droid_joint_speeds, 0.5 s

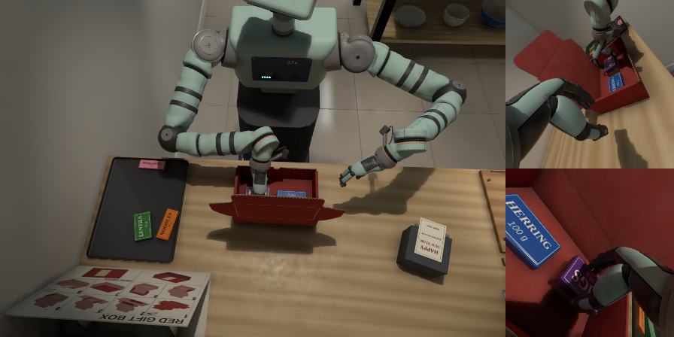R joints 71 35 -62 117 83 -133 128, 470 -55 903, 0 -14 -99, 100 -1 0, 47, tips 13 10 104, 18 69 105, 3 70 105. L joints 43 77 -19 118 125 -74 0, 451 222 1012, 6 -13 -99, -42 90 -14, 40, tips 13 -13 105, 18 -65 105, 4 -66 105. Torso joints 220. Base. Camera 870 -21 1924, -43 -5 -90, -6 100 -3

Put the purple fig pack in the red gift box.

[0.15, 0.05, 0.04, 0.04, 0.25, -0.11, 0.11, 0.35, -0.003, -0.047, 0.007, 0.002, 0.033, 0.002, 0.000, 0.018, 0.003, 0.00, 0.00, 0.00, 0.00, 0.00, 0.00, 0.00, 0.50, 0.000, 0.000, 0.000, 0.000, 0.000, 0.000, 0.000, 0.000, 0.000, 0.000, 0.000, 0.000, 0.000]
